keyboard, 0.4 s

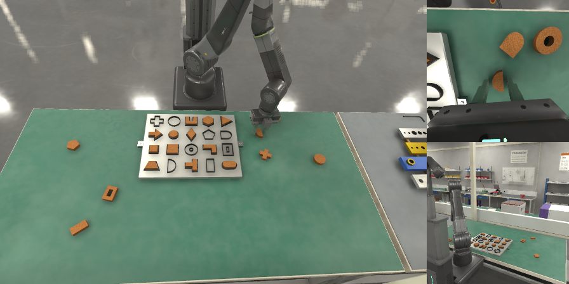R 259 832 679, -1 100 0, 99 1 16, 40. Base. Camera 853, 6 80 59, 100 -7 0

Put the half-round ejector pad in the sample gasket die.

> f1 x40
